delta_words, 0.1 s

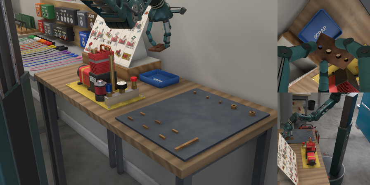R 89 282 1255, 7 99 11, -59 13 -80, 44, tips 0 -23 153, 29 16 156, -30 17 156. Base. Camera 468, -1 38 93, 100 3 0

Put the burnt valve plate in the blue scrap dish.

R right 1 up 16 away 36 tipaway 2 ccw 3 tipright 1 close 15t500499500i486493496m513493496 B500500500
